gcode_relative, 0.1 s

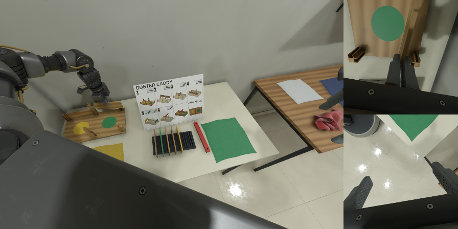R 460 -345 440, 0 0 -100, 100 -1 0, 110. L 456 572 151, 0 0 -100, 90 43 0, 5. Head 20 55. Camera 118 25 753, 54 20 -82, 34 -94 0

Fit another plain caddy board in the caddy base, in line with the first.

T2 G91 G1 X6.1 Y14.5 Z-3.9 A-0.1 B0.4 C2.0 S0.0
